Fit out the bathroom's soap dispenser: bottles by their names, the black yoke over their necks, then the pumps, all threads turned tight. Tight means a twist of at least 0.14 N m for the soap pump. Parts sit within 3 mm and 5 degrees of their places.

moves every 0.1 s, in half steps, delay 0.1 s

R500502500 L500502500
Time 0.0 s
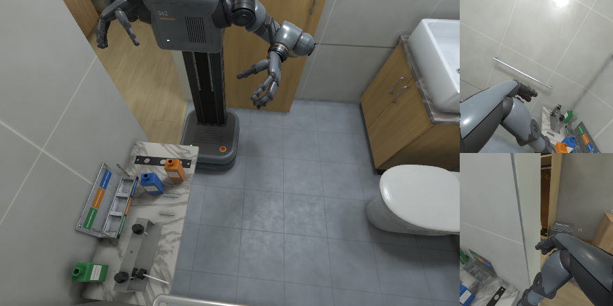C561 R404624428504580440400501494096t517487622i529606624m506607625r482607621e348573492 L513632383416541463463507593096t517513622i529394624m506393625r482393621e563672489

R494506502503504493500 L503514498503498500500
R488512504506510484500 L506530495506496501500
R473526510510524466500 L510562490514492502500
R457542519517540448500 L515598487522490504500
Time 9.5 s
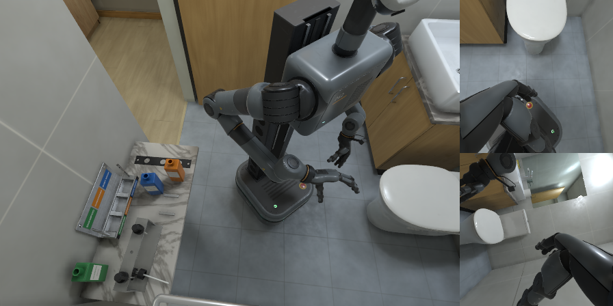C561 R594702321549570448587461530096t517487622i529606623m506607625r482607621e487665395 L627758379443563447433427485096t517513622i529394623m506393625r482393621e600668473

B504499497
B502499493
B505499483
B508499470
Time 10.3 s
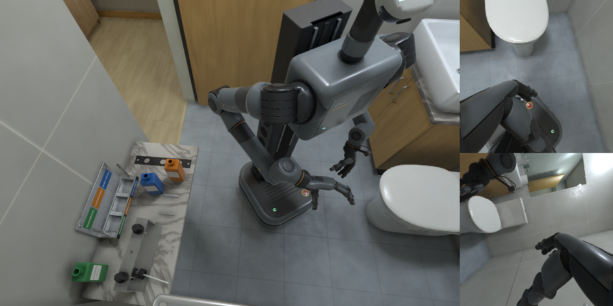C561 R586702312542569441590461517096t517487622i529606623m506607625r482607621e491665399 L627758365436563456432427495096t517513622i529394623m506393625r482393621e613668462

B521498434
B522498430
L499502498 B523498427
B524498423
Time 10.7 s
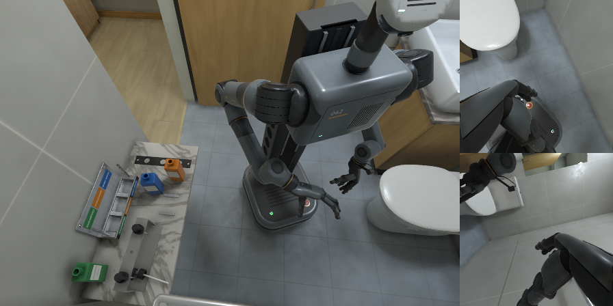C561 R572702303528569434592461498096t517487622i529606623m506607625r482607621e497664408 L623758346428563470432427509096t517513622i529394623m506393625r482393621e629668445

B524498421
B523498423
B523498425
B522498427
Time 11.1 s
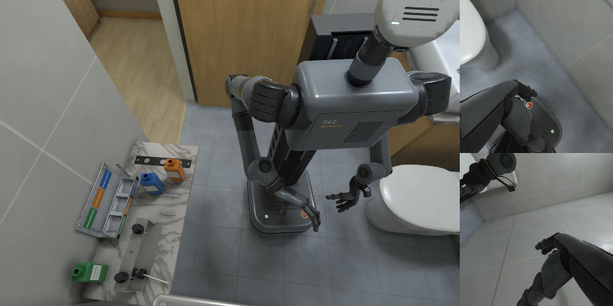C561 R556702297514569429590461479096t517487622i529606623m506607625r482607621e506664416 L616758328424563486436427523096t517513622i529394623m506393625r482393621e643668420

B520498433
B518498440
B516498447
R500502500 B513499457
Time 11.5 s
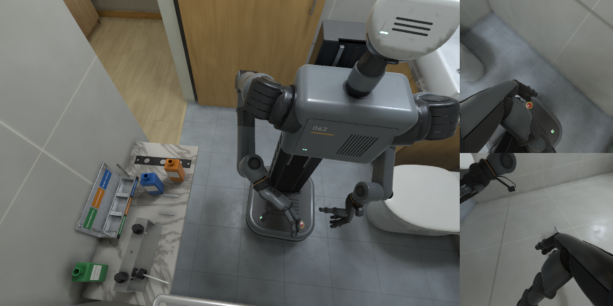C561 R538702294498569428582461459096t517487622i529606623m506607625r482607621e515664421 L603758311422563503442427537096t517513622i529394623m506393625r482393621e651668397

B510499466
B507499475
L501502502 B504499484
R503502500
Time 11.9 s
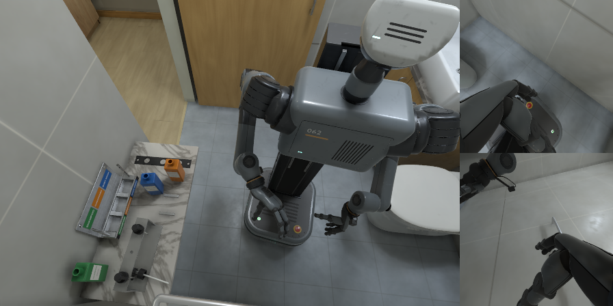C561 R531702294491569429578461452096t517487622i529606623m506607625r482607621e520664423 L597758305423563510446427542096t517513622i529394623m506393625r482393621e653668385

L503502500
hold
hold
hold
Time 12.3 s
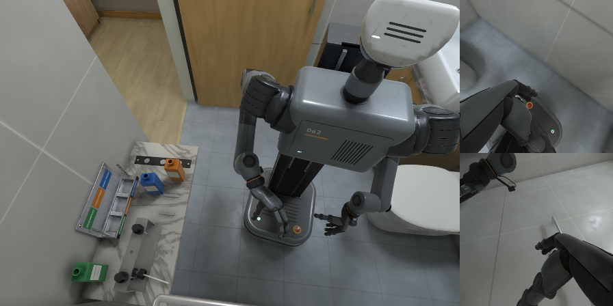C561 R531702294491569429578461452096t517487622i529606623m506607625r482607621e521665423 L597758305423563511446427542096t517513622i529394623m506393625r482393621e653668384

B500500500
R496500498500502500500
R485496493499508496500e492502499
R469490485497516492500e483502497
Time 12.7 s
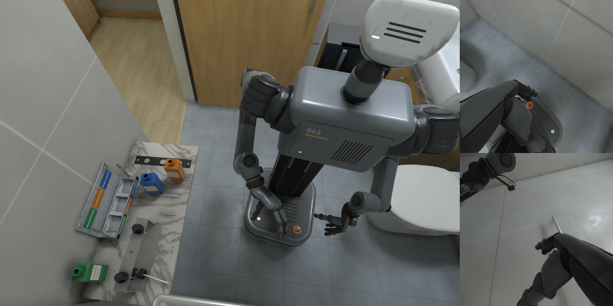C561 R531702294490569429578461451096t517487622i529606623m506607625r482607621e521665423 L597758305423563511446427542096t517513622i529394623m506393625r482393621e653668383

R448482476495524486500e475504496
R428474468493534480500e467506492
R410468464492542476500e460508489
R393460461491550470500e453508487
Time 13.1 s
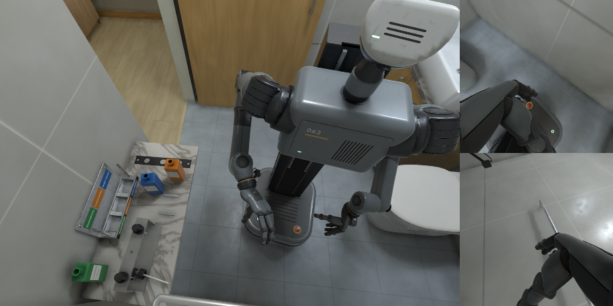C561 R520698289485568429564452440096t517487622i529606623m506607625r482607621e516666422 L597758305423563511446427542096t517513622i529394623m506393625r482393621e653668384

R377452463487556465500e450508485
R365446466484560460500e446508482
R357440472478564456500e442506478
R354442479477564455500e443504475
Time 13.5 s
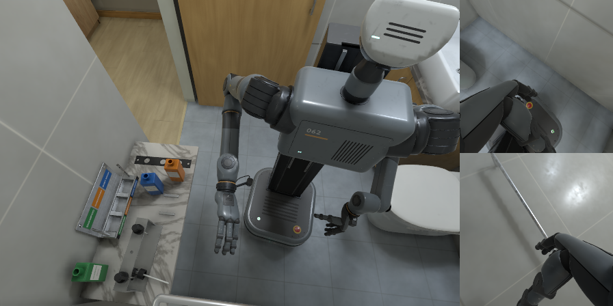C561 R490686280473568431515433428096t517487622i529606623m506607625r482607621e504667418 L597758305423563511446427542096t517513622i529394623m506393625r482393621e653668384

R353438487473564453500e445502471
R356440498472564451500e443500469
R364444506472564454500e442498468
R377450514471560457500e444494466
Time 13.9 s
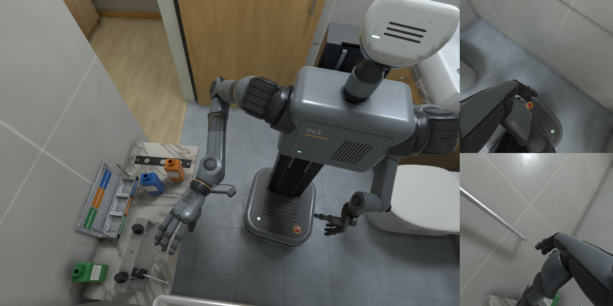C561 R459673278465566433459425448096t517487622i529606623m506607625r482607621e491667413 L597758305423563511446427542096t517513622i529394623m506393625r482393621e653668383

R391454519471556459500e449492467
R406460523474552464500e453492469
R423468523476544470500e460490472
R442474522481538477500e466490477
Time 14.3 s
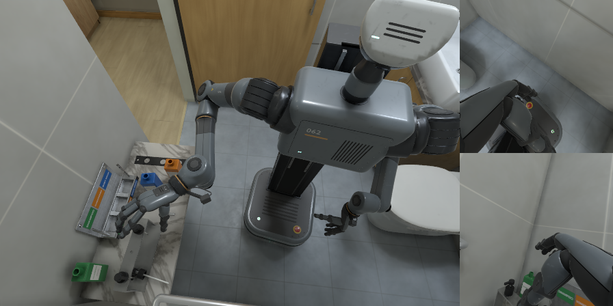C561 R437663283458563435425435485096t517487622i529606623m506607625r482607621e480665406 L597758305423563511446427542096t517513622i529394623m506393625r482393621e653668384

R455478520484530482500e473490480
R471486514488522487500e481494484
R483492507494514492500e487496489
R494498505e494498495
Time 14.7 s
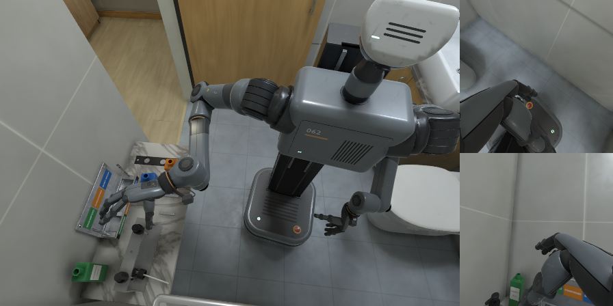C561 R428659286453562437417444506096t517487622i529606623m506607625r482607621e475664402 L597758305423563511446427542096t517513622i529394623m506393625r482393621e653668384

Re499500498
hold
hold
R493508493502502499500t500501500i500499500m500499500r500499500
R483514487502504496500t500502501i500498501m500497500r500497500
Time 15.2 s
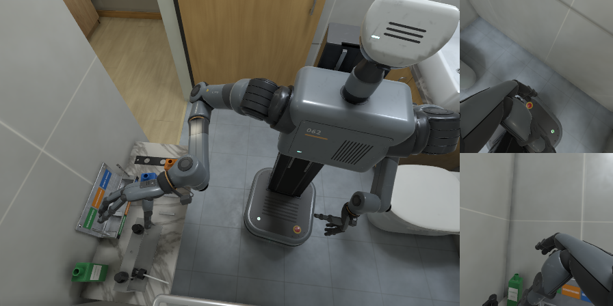C561 R427658287453562438417445509096t517487622i529606623m506607625r482607621e474663402 L597758305423563511446427542096t517513622i529394623m506393625r482393621e653668384

R471522477504506495500t500504501i500498501m500498500r500496500
R457532467507508493500t500507501i499494501m500498500r500498500e472504454
R444542456507512490500i499494501m500495500r500495500e463504438
R438548451509514489500t500506501i500496500m500492500
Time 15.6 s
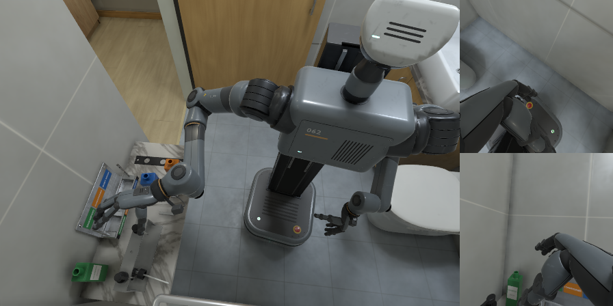C561 R421662282452566442415448511095t517492623i529602625m506605625r482603621e470665395 L597758305423563511446427542096t517513622i529394623m506393625r482393621e653668384

R434550449511514487500t500505500i500501498m500495500r500495500
R433550447511514487500t500505500i500500498m500494500r501493500
R433550447509514486500t500504500i500495498m500495500r500495500
R435550448509514486500t500505500i499491499m500493500r500495500e481502415
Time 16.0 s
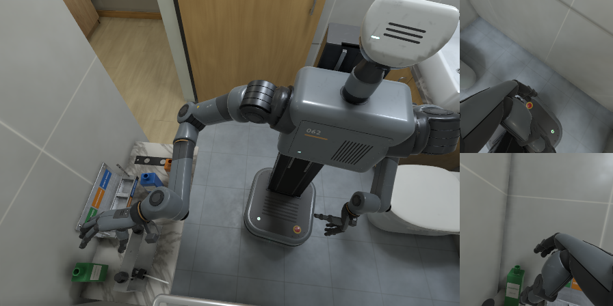C561 R407673272453574452412455517081t517499624i528595625m506597625r483596621e464667379 L597758305423563511446427542096t517513622i529394623m506393625r482393621e653668384

R443544455509514489500t500506500i500496500m500495500r500495500e486496422
R450536462509512491500i500495500m500495500r500495500
R469526473505506494500t499504500m500495500r500495500
R484518484502504496500t500503500i500498500m500499500r500496500
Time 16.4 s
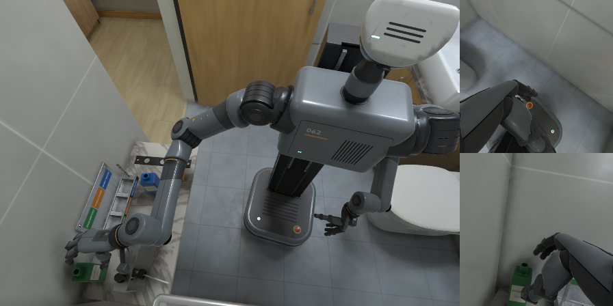C561 R395681264455580461411461523069t517505624i527589625m506590625r484591621e461667362 L597758305423563511446427542096t517513622i529394623m506393625r482393621e653668384

R491510494t500510500i500495500m500498500
Rt500502500i500498500m500499500
Rt500498500i500501500m500498500
Rt500496500i500502500
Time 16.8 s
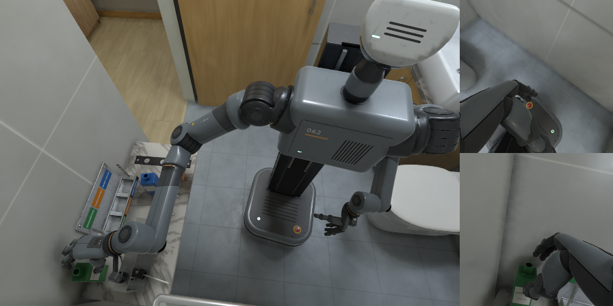C561 R392684261456582463411463525057t517512624i527583625m506587625r484586621e461667358 L597758305423563511446427542096t517513622i529394623m506393625r482393621e653668383

R500502500
hold
R500502500502500499500
hold
R500502500500500500500
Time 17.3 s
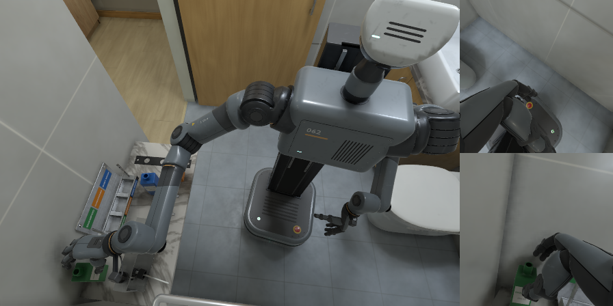C561 R392684261456582464410463524061t517508624i527585625m506586625r484586621e461667358 L597758305423563511446427542096t517513622i529394623m506393625r482393621e653668383

R499504498
R493510493
R483520487
R476532480
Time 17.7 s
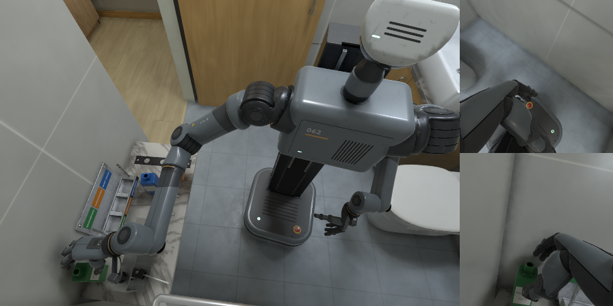C561 R391685260456582464410463525061t517508624i527585625m506586625r484586621e461667357 L597758305423563511446427542096t517513622i529394623m506393625r482393621e653668383

R474540477500502500500
R480542482
R490542493t500503500i500497500m500497500r500497500
R497534500t500508500i499492500m500492500r501492500
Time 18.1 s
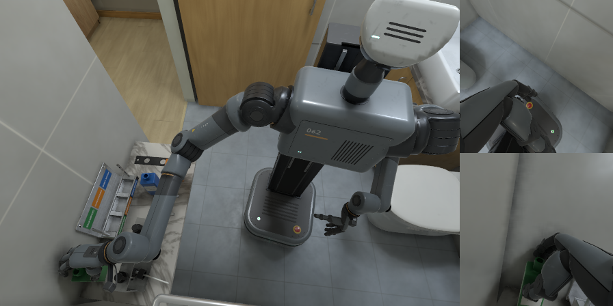C561 R386694256456582464411463525061t517508624i527585625m506586625r484586621e462668351 L597758305423563511446427542096t517513622i529394623m506393625r482393621e653668383

R500524503t500512500i499488500m500488500r501488500
R501514502t500511500i499488500m500488500r500496500
Rt500501500i500499500m500500499
Rt500509498i500498499m500500499r500498500
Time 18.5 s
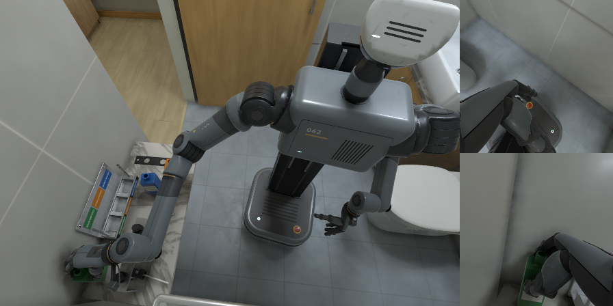C561 R386697256455582464411462525045t517515624i526575625m506577625r485578621e463669351 L597758305423563511446427542096t517513622i529394623m506393625r482393621e653668383

Rt501518497i500494499m500498499
Rt501519496i499490498m500495499
Rt500520497i499487498m500491499r500496499
Rt500519496i499486497
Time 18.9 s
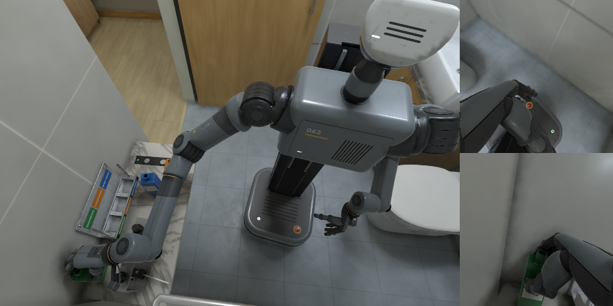C561 R386697256456582464411463525043t518518623i526577625m506578624r485579621e463669351 L597758305423563511446427542096t517513622i529394623m506393625r482393621e653668383

R500504500i499487498r500496499
Rt500520496
R503502500
R507500500e494496505
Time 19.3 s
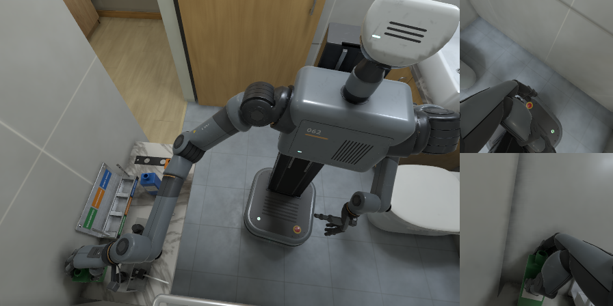C561 R386697256456582464411463525042t517518623i526575624m506577625r485578621e463669350 L597758305423563511446427542096t517513622i529394623m506393625r482393621e653668383

R516494498
R525486497
R531474495
R535466497
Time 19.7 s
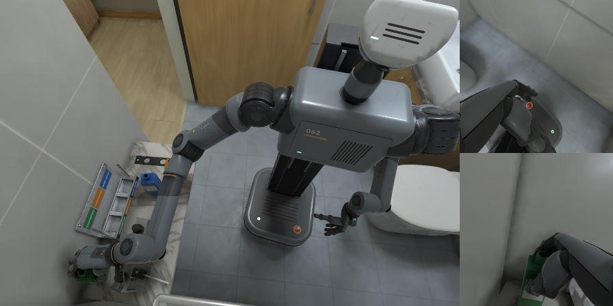C561 R390696256456582464411463525042t516517624i526574624m506576625r485578621e463669352 L597758305423563511446427542096t517513622i529394623m506393625r482393621e653668384

R539462496
R539464496
R528474497
R518484497
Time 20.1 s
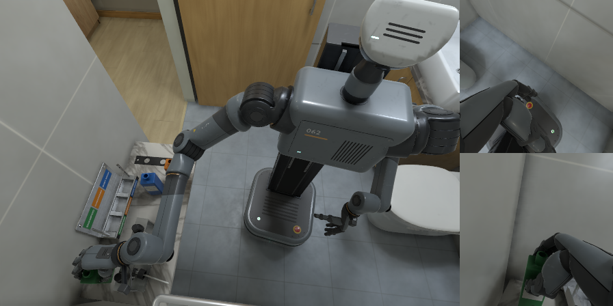C561 R397689255456582464411463525042t516517624i526574624m506576625r485578621e463670353 L597758305423563511446427542096t517513622i529394623m506393625r482393621e653668384

R509492499
Rt503522495i499490498r500497500
hold
hold
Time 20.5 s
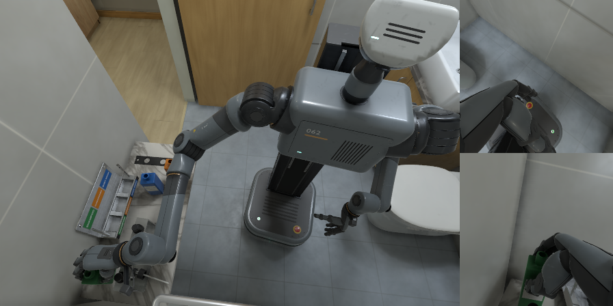C561 R399687254456582464411463525042t516517624i526574624m506576625r485578621e463670352 L597758305423563511446427542096t517513622i529394623m506393625r482393621e653668384

R503500500
hold
hold
hold
R500494500
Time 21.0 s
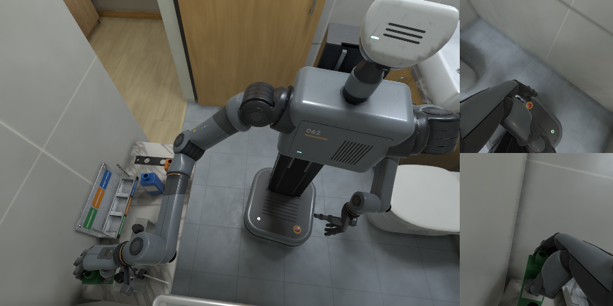C561 R399687254456582464411463525042t517517624i526574624m506576625r485578621e463670352 L597758305423563511446427542096t517513622i529394623m506393625r482393621e653668384

R501486502
R504476512
R509470526
R513464545502500499500e490490541
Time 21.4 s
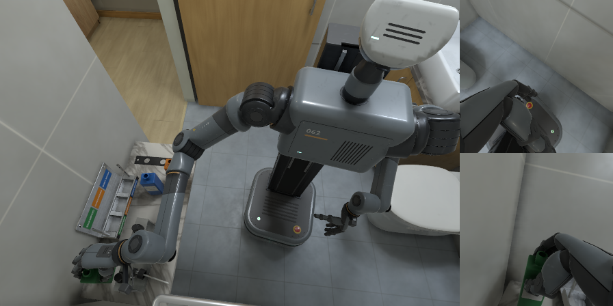C561 R400683256456582464411463525042t517517624i526574624m506576625r485578621e463670353 L597758305423563511446427542096t517513622i529394623m506393625r482393621e653668384

R517462564500502497500e492490557
R521466581e500494572
R520472589500502497500e507496579
R512484595501504494500e512496582
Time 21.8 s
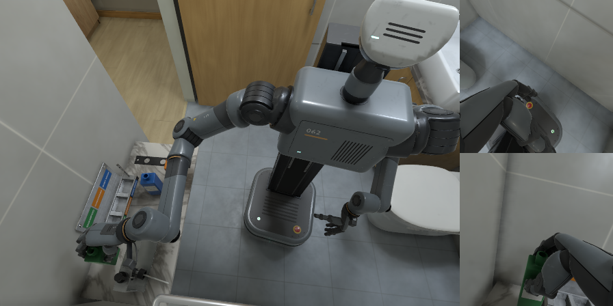C561 R404676270457583464410464526042t517517624i526574624m506576625r485578621e462668365 L597758305423563511446427542096t517513622i529394623m506393625r482393621e653668384

R501496593501504494500e517498579
R483512586501504494500e521498571
R469524574501504494500e522498558
R460528554499504496500e515496538
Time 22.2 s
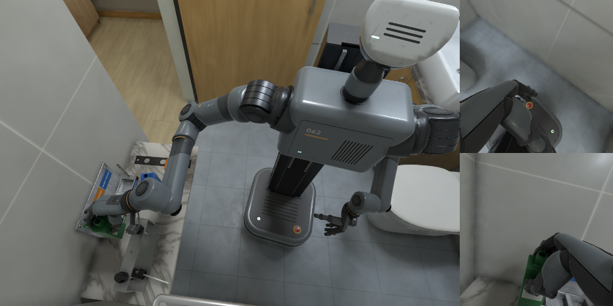C561 R403675287459584465410468528042t517517624i526574624m506576625r485578621e466668382 L597758305423563511446427542096t517513622i529394623m506393625r482393621e653668384

R458524535500504497500
R467514516
R480508502
R490504500500500500500
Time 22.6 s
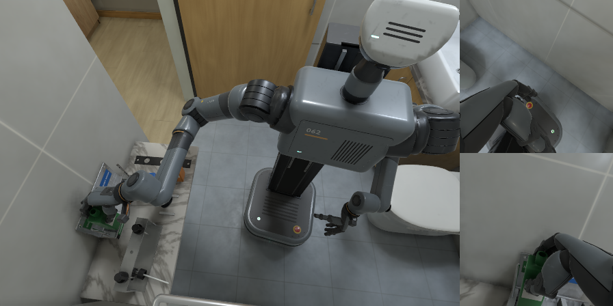C561 R395680296461586466409470530042t517517624i526574624m506576625r485578621e468667387 L597758305423563511446427542096t517513622i529394623m506393625r482393621e653668383

R497502500
R500500500
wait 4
R503498500
hold
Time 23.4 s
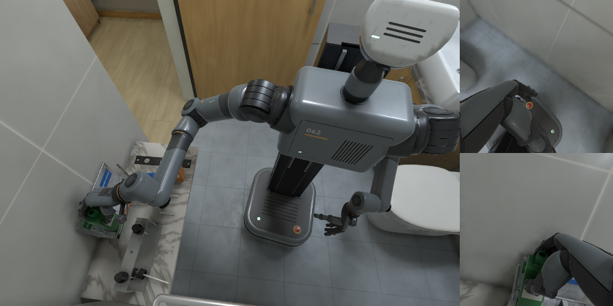C561 R394681295461586466409470530042t517517624i526574624m506576625r485578621e468668386 L597758305423563511446427542096t517513622i529394623m506393625r482393621e653668383

hold
hold
R498502501
R496508501
R494516499
